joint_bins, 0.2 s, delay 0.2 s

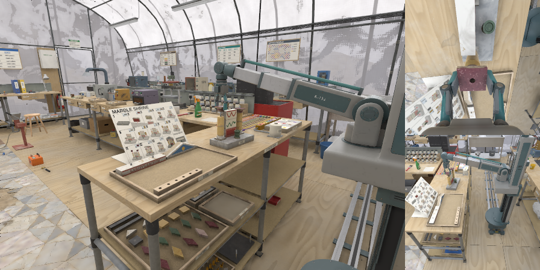R joints -2 104 139 139 0 -104 -84, 767 28 1099, 0 0 -100, -100 7 0, 53. Torso joints 661. Base. Camera -16 1086 1294, 64 -72 -27, -75 -66 0

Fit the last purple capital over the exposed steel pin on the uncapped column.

128 127 128 128 128 129 128 115 128 128 128 128
